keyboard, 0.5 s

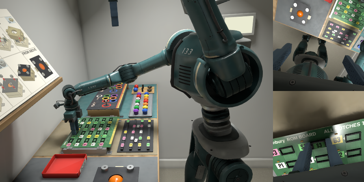R -350 574 1056, -1 100 -1, 8 1 100, 31. L -75 44 827, 0 100 0, -7 0 100, 110. Base. Camera 1482, -2 34 94, 100 7 0

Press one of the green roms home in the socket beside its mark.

R> z12
